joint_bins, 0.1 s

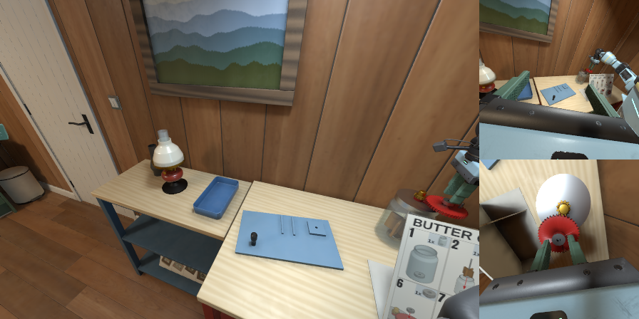R joints 102 84 -79 59 -96 100 -72, 341 -738 1093, 1 1 -100, 72 -69 0, 34. L joints 59 58 0 130 -72 60 2, 367 201 1364, 45 -88 -14, -89 -46 2, 110. Torso joints 501. Base. Camera 123 -24 1450, 83 -23 -51, -27 -96 0

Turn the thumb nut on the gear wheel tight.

126 128 130 128 128 128 86 78 128 128 128 128 128 128 128 255 128 128 128 128
